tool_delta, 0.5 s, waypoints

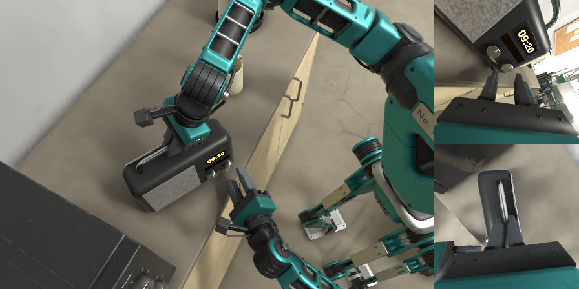R -154 541 323, -46 89 -2, -51 -25 82, 12. L -18 667 296, -32 21 92, 60 -71 37, 34. Camera 723, -9 86 51, 99 10 0

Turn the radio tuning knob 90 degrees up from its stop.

R498500505501500500489 L510500532500500500500
